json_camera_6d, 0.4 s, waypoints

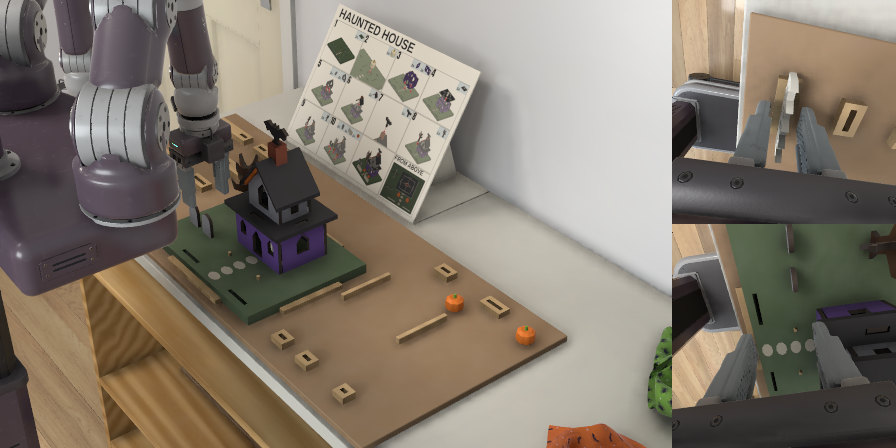R -220 -55 1872, 2 84 54, 77 -36 52, 55. L -465 -117 2155, 2 84 54, 80 -33 49, 28. Base. Camera 1107, -2 -84 -54
{"right": {"position": [-0.220, -0.055, 1.872], "rotation": [-0.634, -0.411, 0.655, 0.773, -0.358, 0.524], "gripper": 0.055}, "left": {"position": [-0.465, -0.117, 2.155], "rotation": [-0.595, -0.423, 0.683, 0.803, -0.332, 0.495], "gripper": 0.028}, "base": [0.000, 0.000, 0.000]}

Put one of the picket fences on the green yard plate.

{"right": {"position": [-0.167, -0.003, 1.788], "rotation": [-0.755, -0.343, 0.558, 0.655, -0.419, 0.628], "gripper": 0.055}, "left": {"position": [-0.465, -0.117, 2.155], "rotation": [-0.595, -0.423, 0.684, 0.804, -0.333, 0.493], "gripper": 0.028}, "base": [0.000, 0.000, 0.000]}
